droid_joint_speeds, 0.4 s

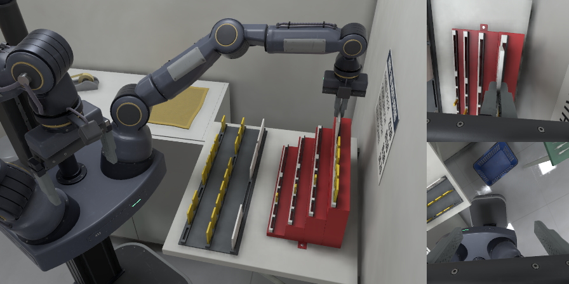R joints -19 11 16 70 -21 110 30, 378 -146 476, 0 0 -100, 0 -100 0, 110. L joints 40 46 31 36 -40 94 -89, 531 557 240, 0 -1 -100, 90 43 -1, 4. Torso joints 584. Base. Camera 886 -371 978, -50 56 -66, 77 63 -6

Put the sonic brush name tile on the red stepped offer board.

[0.00, 0.00, 0.00, 0.00, 0.00, 0.00, 0.00, 0.00, 0.01, 0.05, -0.01, 0.00, 0.00, -0.05, -0.01, 1.00, 0.000, 0.000, 0.000, 0.000]
